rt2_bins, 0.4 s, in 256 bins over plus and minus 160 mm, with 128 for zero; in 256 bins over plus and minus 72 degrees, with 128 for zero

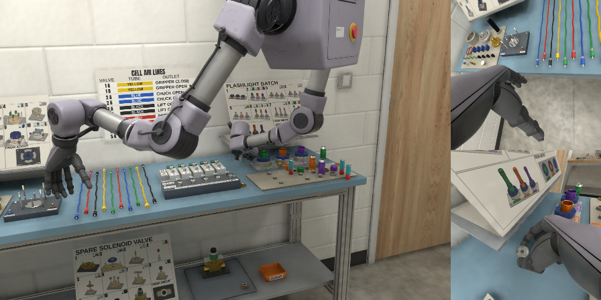R 492 -339 906, 60 -13 -79, -35 -93 -11, 12, tips 14 27 124, 22 64 126, 5 43 69, -11 40 61, -27 37 55. L 492 451 1022, -37 -5 -93, -93 -7 37, 96, tips 15 12 123, 26 -105 124, 5 -106 125, -16 -106 122, -40 -102 103. Base. Camera -441 945 1402, 60 -75 -28, -79 -62 -3

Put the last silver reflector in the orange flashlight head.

0 66 121 164 129 128 115 255 128 128 128 128 128 128 128 128 125 128 129 125 128 129 127 128 128 128 128 128 128 0 128 128 128 128 128 128 128 128 128 128 128 128 128 128 128 128 128 128
